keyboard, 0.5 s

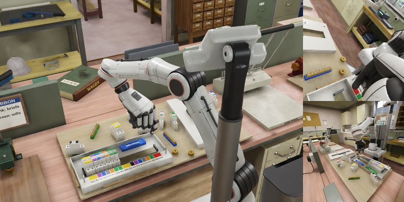R -59 866 1155, 0 100 -2, 86 -1 -50, 43, tips 21 22 176, 21 111 178, 9 62 105, -14 57 94, -31 55 84. Base. Camera 1009, -1 53 85, 100 3 0

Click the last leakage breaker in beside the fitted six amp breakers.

> a27 w19 q32
